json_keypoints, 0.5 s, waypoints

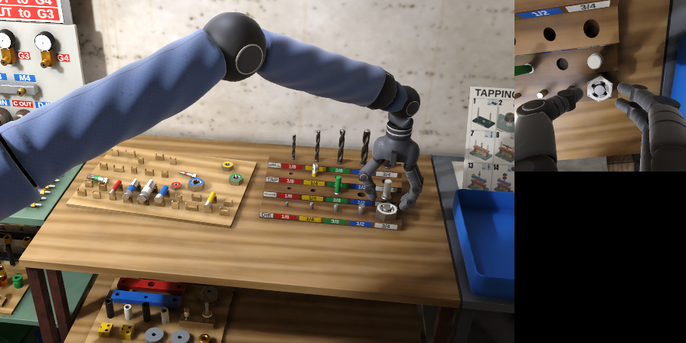R -56 -1239 77, 0 0 -100, -86 -51 0, 57, tips 0 -41 176, 15 39 178, -15 39 178. Base. Camera -827 -118 967, 64 -56 -53, -66 -76 1
{"arm": {"points": [-56.4, -1238.5, 196.8, -22.8, -1218.8, 76.9, -89.3, -1258.3, 76.7], "thumb": [0.0, -41.0, 176.4], "index": [15.2, 38.9, 178.2], "middle": [-15.2, 38.8, 178.1]}, "base": [0.0, 0.0, 0.000]}

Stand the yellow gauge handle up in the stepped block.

{"arm": {"points": [-9.9, -1194.9, 232.0, 12.8, -1182.0, 112.0, -31.5, -1208.8, 111.9], "thumb": [0.0, -29.6, 176.4], "index": [15.2, 27.9, 178.3], "middle": [-15.2, 27.8, 178.1]}}
